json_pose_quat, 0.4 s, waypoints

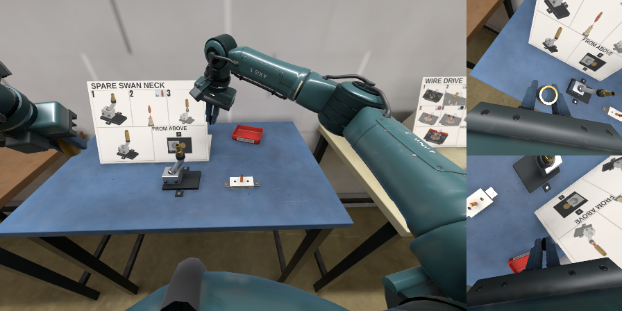R 616 -57 185, 26 16 -95, 47 84 27, 9. L 480 265 229, 54 5 -84, 9 -100 0, 26. Base. Head -13 41. Camera 112 -19 453, 74 -17 -65, -22 -98 0
{"right": {"position": [0.616, -0.057, 0.185], "rotation": [0.106, 0.257, 0.954, 0.113], "gripper": 0.009}, "left": {"position": [0.480, 0.265, 0.229], "rotation": [0.013, -0.959, -0.042, -0.280], "gripper": 0.026}, "base": [0.000, 0.000, 0.000], "head": [-0.221, 0.707]}

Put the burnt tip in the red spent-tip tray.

{"right": {"position": [0.670, -0.128, 0.148], "rotation": [0.172, 0.449, 0.857, 0.183], "gripper": 0.000}, "left": {"position": [0.480, 0.265, 0.230], "gripper": 0.000}, "head": [-0.218, 0.704]}
